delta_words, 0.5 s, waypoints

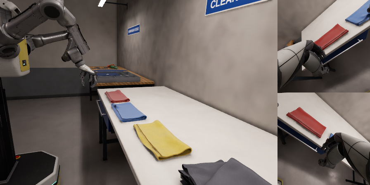R -353 254 1166, -13 99 -5, 93 14 33, 35, tips 14 26 134, 25 76 135, 6 77 135, -11 77 131. L -435 259 1390, -9 100 -3, -94 -9 -33, 37, tips 14 -24 134, 25 -77 136, 7 -77 135, -11 -78 132. Base. Camera 1227, 1 24 97, 100 -3 0

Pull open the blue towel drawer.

R right 0 tipaway 0 close 1t500500500r500500500 L down 100 near 14 tipaway 11 tipright 30 open 1t500500500i500500499m500500500r500500500 B500500500
